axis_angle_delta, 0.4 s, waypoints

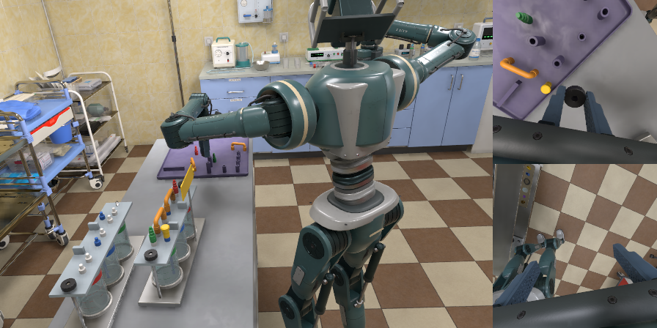R 281 -386 340, 0 0 -100, 0 -100 0, 110. L 525 229 122, 1 0 -100, -100 5 -1, 29. Base. Camera -660 777 731, 75 -47 -46, -55 -83 -5

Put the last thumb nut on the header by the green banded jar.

right position: 0.0 0.0 0.0
left position: -5.7 11.0 3.8; rotation: -0.02 0.02 1.00 26.8; gripper: 2.6
